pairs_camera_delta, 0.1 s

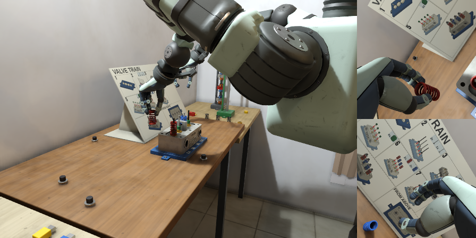R 19 -144 1089, -3 96 27, -95 -11 28, 34, tips 12 16 104, 20 63 105, 5 63 105, -8 34 55. L -80 -23 795, -3 96 27, 81 18 -55, 17, tips 13 -25 104, 20 -55 105, 5 -54 105, -8 -35 49. Base. Camera 350, 3 -96 -27

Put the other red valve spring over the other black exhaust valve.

R: position x=+0 y=+0 z=+0 grip=-1 thumb thumb_x=+0 thumb_y=+0 thumb_z=+0 index index_x=+0 index_y=+0 index_z=+0 middle middle_x=+0 middle_y=+0 middle_z=+0 ring ring_x=+0 ring_y=+0 ring_z=+0 | L: position x=+33 y=-28 z=+33 rotation rx=+0.0 ry=+0.1 rz=-0.1 grip=-15 thumb thumb_x=+0 thumb_y=-5 thumb_z=-1 index index_x=+0 index_y=+2 index_z=-1 middle middle_x=+0 middle_y=+3 middle_z=-1 ring ring_x=+0 ring_y=-1 ring_z=-1 | base forward=+0 left=+0 turn_left=+0.0
